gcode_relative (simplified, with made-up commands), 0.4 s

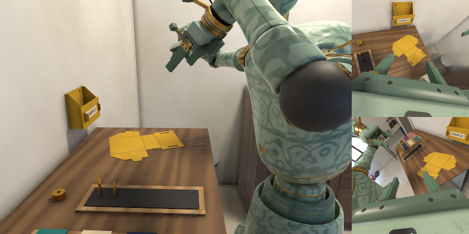R 425 -174 256, 23 87 -43, 85 -40 -34, 64. L 465 128 277, 50 -50 -70, -66 -75 6, 82. Base. Camera 547 771 348, -9 -94 -32, -99 10 -1

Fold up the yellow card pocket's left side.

T1 G91 G1 X34.1 Y77.4 Z-8.6 A4.3 B3.2 C-2.5 S28.9
T2 G91 G1 X29.7 Y-12.8 Z-67.3 A1.3 B1.1 C11.9 S62.0
